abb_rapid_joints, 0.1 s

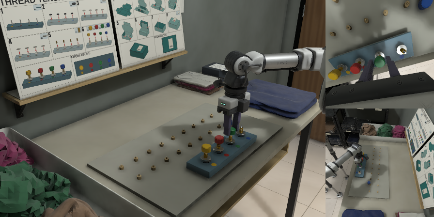R joints 71 89 -90 138 -91 91 -117, 566 -12 91, 1 0 -100, 7 -100 0, 36. Torso joints 634. Base. Camera -42 793 597, 70 -59 -40, -64 -77 0
MoveAbsJ [70.9,88.8,-89.5,137.9,-90.8,91.1,-116.9], vmax, fine, tool0;
g_MoveTo 36.4;
Set_torso [633.9];
Set_base [0.0,0.0,0.0];

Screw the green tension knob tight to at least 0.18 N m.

MoveAbsJ [71.1,89.5,-89.0,137.9,-89.8,90.7,-146.1], vmax, fine, tool0;
Set_torso [629.7];
